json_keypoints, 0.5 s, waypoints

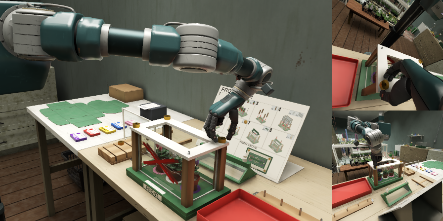R 536 -305 213, 0 0 -100, -90 45 0, 31, tips 15 24 124, 23 70 125, 6 70 125, -10 40 66, -22 39 59. Base. Camera -129 -849 565, 60 74 -30, 78 -63 1
{"arm": {"points": [535.4, -304.6, 333.1, 558.5, -315.8, 213.1, 513.2, -293.3, 213.0], "thumb": [14.7, 24.1, 124.5], "index": [23.4, 69.7, 125.0], "middle": [6.0, 69.7, 124.9], "ring": [-9.8, 40.3, 65.8], "little": [-21.6, 38.6, 59.3]}, "base": [0.0, 0.0, 0.000]}

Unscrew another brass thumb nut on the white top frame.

{"arm": {"points": [533.9, -305.5, 332.4, 538.3, -328.7, 212.4, 531.4, -282.3, 212.3], "thumb": [15.2, 28.0, 124.0], "index": [23.5, 67.0, 125.5], "middle": [6.0, 67.7, 124.9], "little": [-21.2, 39.0, 58.7]}, "base": [0.0, -0.1, 0.000]}
